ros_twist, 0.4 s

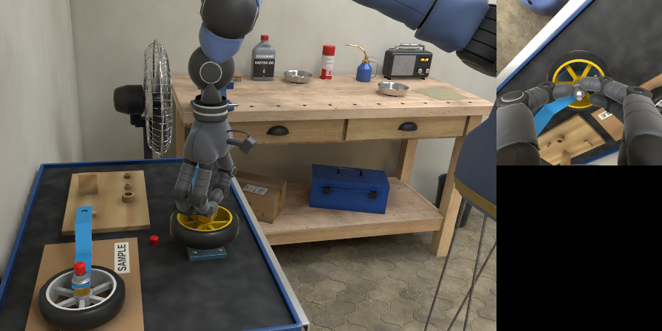R 733 -129 87, 0 0 -100, 69 73 0, 20, tips 0 -24 159, 15 10 157, -15 28 161. Camera 910 666 531, -27 -87 -40, -96 28 5

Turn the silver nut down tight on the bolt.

twist: {linear: {x: 0.000, y: 0.000, z: 0.000}, angular: {x: 0.00, y: 0.00, z: 0.00}}
gripper: {position: 0.023}
thumb: {thumb_x: 0.000, thumb_y: 0.008, thumb_z: -0.003}
index: {index_x: 0.000, index_y: 0.005, index_z: 0.002}
middle: {middle_x: 0.000, middle_y: -0.014, middle_z: -0.001}
